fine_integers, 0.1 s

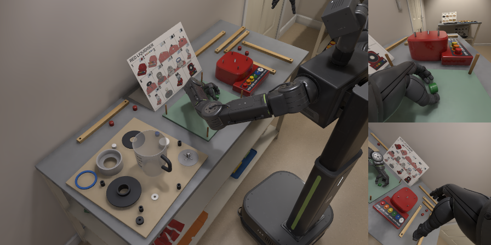R 449 -154 1286, 0 0 -100, 94 35 0, 81, tips 13 -10 103, 18 89 104, 3 90 105, -11 90 102, -24 88 86. L 521 156 870, -44 -39 -81, -66 75 0, 34, tips 13 -16 104, 20 -63 105, 5 -63 105, -8 -34 55, -18 -33 50. Base. Camera -378 1042 2051, 54 -40 -74, -61 -79 -1
44905,-15424,128570,-17937,-25787,-1,8060,1254,-1042,10327,1775,8906,10425,331,8966,10526,-1055,8996,10216,-2368,8787,8574,52129,15580,87026,8906,-23772,2934,3417,1268,-1605,10419,2020,-6307,10521,519,-6255,10492,-822,-3379,5530,-1795,-3306,4993,0,0,0

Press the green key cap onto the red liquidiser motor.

44894,-15419,128572,-17932,-25780,-10,8060,1252,-1034,10329,1776,8898,10428,330,8961,10529,-1056,8989,10218,-2367,8783,8577,51999,15520,86911,8904,-23771,2933,3447,1276,-1600,10420,2020,-6292,10519,517,-6197,10485,-829,-3382,5447,-1778,-3307,5004,-2,4,2
